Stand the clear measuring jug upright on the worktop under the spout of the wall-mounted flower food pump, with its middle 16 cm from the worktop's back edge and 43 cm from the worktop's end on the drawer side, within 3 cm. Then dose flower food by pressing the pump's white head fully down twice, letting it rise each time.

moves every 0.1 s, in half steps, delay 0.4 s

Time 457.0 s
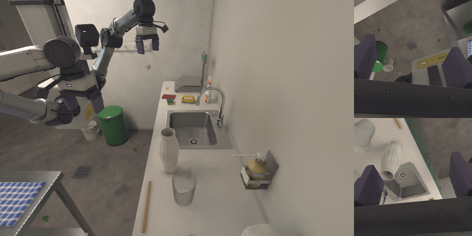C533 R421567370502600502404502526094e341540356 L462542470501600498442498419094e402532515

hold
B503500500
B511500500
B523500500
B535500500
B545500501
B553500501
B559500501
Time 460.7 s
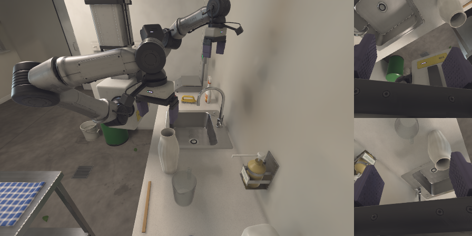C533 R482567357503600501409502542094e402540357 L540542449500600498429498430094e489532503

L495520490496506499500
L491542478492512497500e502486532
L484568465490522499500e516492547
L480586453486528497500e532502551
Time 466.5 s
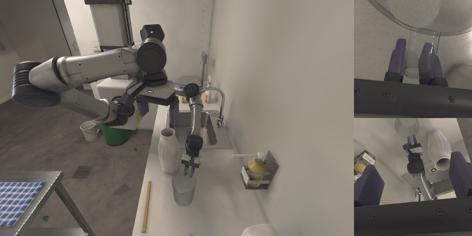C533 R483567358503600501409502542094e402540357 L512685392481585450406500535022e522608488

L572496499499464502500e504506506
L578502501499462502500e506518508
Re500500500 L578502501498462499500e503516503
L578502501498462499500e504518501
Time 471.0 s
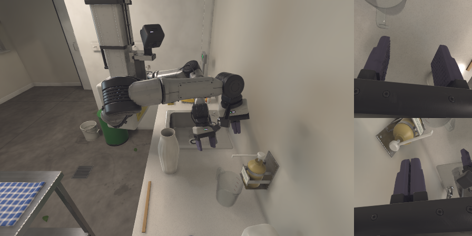C533 R555592370533594492410534528000e460550357 L532639397516585449405500470060e522576498

R569572502494496485500e549572498
R547560499496496488500e531556496
R527542496497498491500e515534494
R512520496
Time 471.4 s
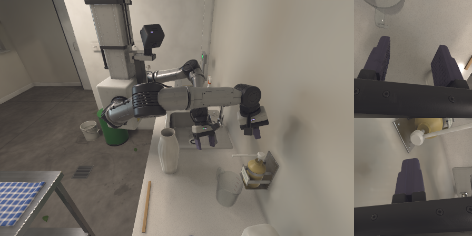C533 R580604374545589490414546522000e481562364 L532638397516585449405500470060e521575498

hold
R500500500
hold
R500502500
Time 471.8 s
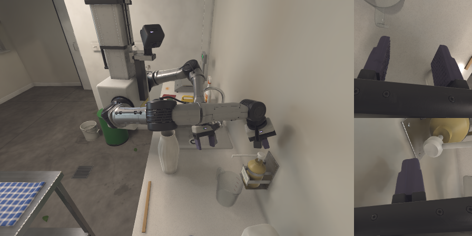C533 R588615374551585489417552519000e485570363 L532638397516585449405500470060e521575498

R500514500
R500530500
R497540501
R499544502
R500544500
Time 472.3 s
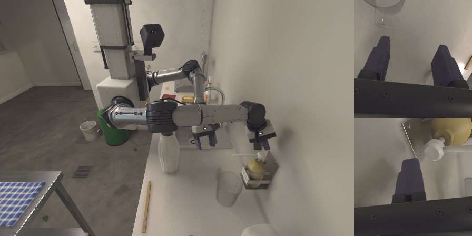C533 R589616374551585488417553519000e485570363 L532638397516585449405500470060e521575498

R500544500
R500542500
R500548500
R500548500
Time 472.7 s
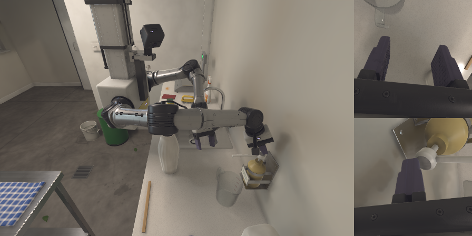C533 R589625374551585488417553519000e486573362 L532638397516585449405500470060e521575498

R498548499
R498548499
hold
hold
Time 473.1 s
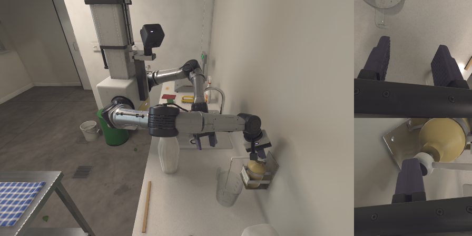C533 R589628374552584488418554519000e486574362 L532638396516585449405500470060e521575498

R500548500
hold
hold
hold
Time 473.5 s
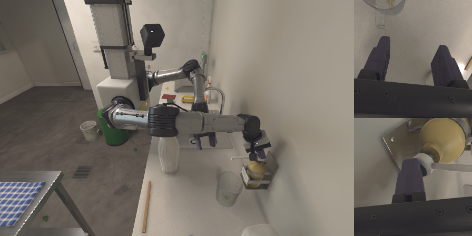C533 R589629374553584488418555519000e486574362 L532638396516585449405500470060e521575498

hold
hold
hold
hold
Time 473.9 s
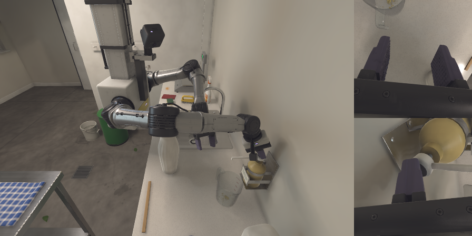C533 R589629374553584488418554519000e486574362 L532638396516585449405500470060e521575498

hold
R500522500
R500496500e504508501
R500474500
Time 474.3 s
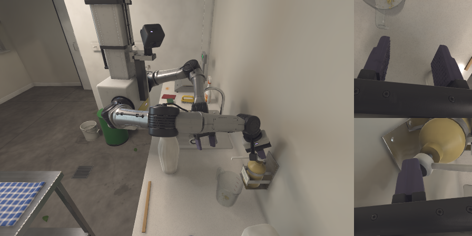C533 R589629374553584488418554519000e486574362 L532638396516585449405500470060e521575498

R500466500
R500472500
R500482500
R500504500
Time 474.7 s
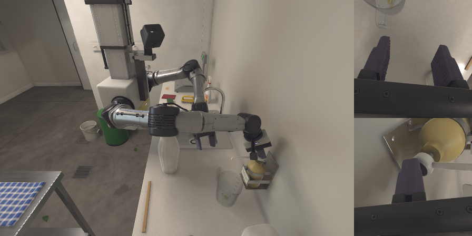C533 R589627374552585488418553519000e486574362 L532638397516585449405500470060e521575498

R500522500
R500536500
R500540500
R500544500
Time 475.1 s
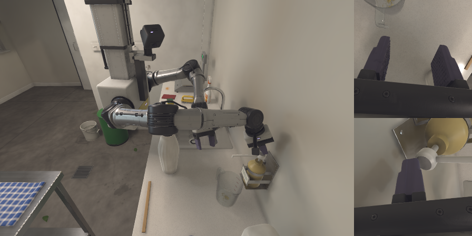C533 R589621374551585488417553519000e486572362 L532638397516585449405500470060e521575498

R500550500
R500548500
R500548500
R500548500
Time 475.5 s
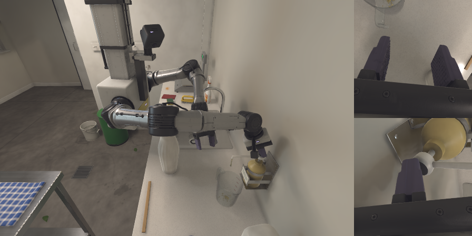C533 R589626374552585488417553519000e486574362 L532638397516585449405500470060e521575498

hold
R500548500
hold
hold
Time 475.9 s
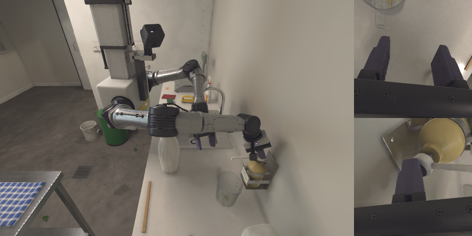C533 R589629374553584488418554519000e486574362 L532638396516585449405500470060e521575498

hold
hold
hold
hold
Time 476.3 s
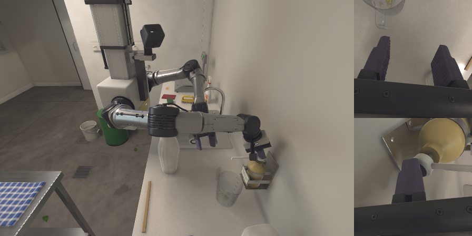C533 R589629374553584488418554519000e486574362 L532638396516585449405500470060e521575498

hold
hold
hold
hold
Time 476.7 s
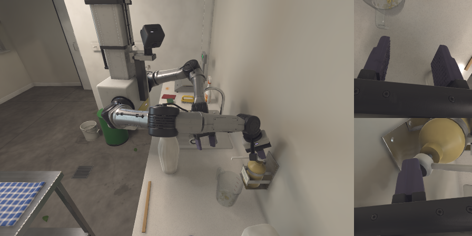C533 R589629374553584488418554519000e486574362 L532638396516585449405500470060e521575498

hold
R500526500
R500504500e506510500
R500478500
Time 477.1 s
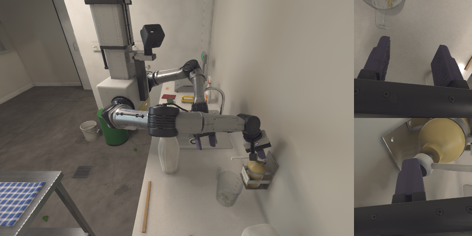C533 R589629374553584488418554519000e486574362 L532638396516585449405500470060e521575498

R500458500
R497444501
R493432502500498500540
R477428499500500500540
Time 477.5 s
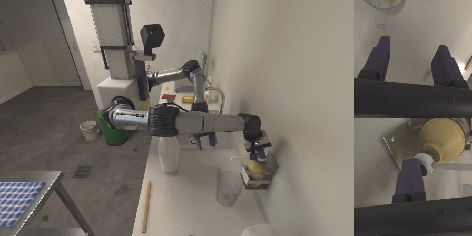C533 R589627374552585488417553519000e486574362 L532638397516585449405500470060e521575498

R460430499500500500540
R441428499500500500540e446464471
R428428501500500500540e437466466
R426428500500500500540
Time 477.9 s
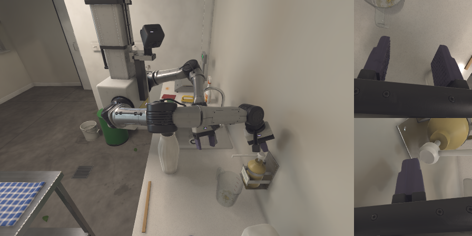C533 R587614374551585489417553518000e483568362 L532638397516585449405500470060e521575498

R430434502500500500540
R447450501501500503540
R464466501501500503540
R483484501500500500540
